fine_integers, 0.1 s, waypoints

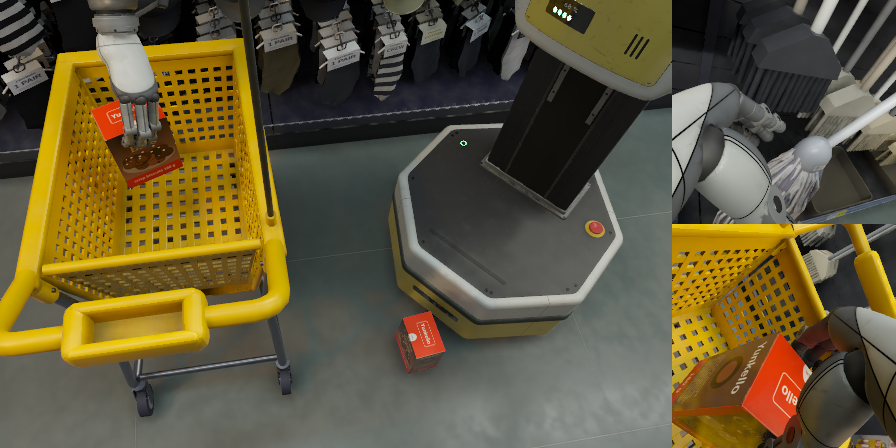R 604 -518 685, 31 -15 -94, 32 95 -4, 68, tips 11 6 134, 25 90 135, 6 91 135, -11 90 132. L 537 448 594, 54 -62 -57, -70 -70 9, 104, tips 9 10 133, 25 -112 135, 6 -113 135, -11 -113 131. Camera 863 119 1426, -39 -30 -87, -65 76 4
60389,-51841,68457,4483,27595,-1433,6843,1126,585,13396,2510,9029,13513,646,9065,13534,-1097,9025,13174,53690,44781,59383,22910,-8831,11400,10370,878,986,13311,2492,-11248,13484,648,-11252,13532,-1139,-11323,13129

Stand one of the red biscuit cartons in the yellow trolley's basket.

60375,-51858,63457,4484,27584,-1429,5353,827,2087,13383,2405,8300,13546,623,8632,13527,-1099,8767,13155,53712,44759,59379,22901,-8828,11410,10370,877,986,13311,2493,-11248,13484,648,-11251,13532,-1139,-11323,13129
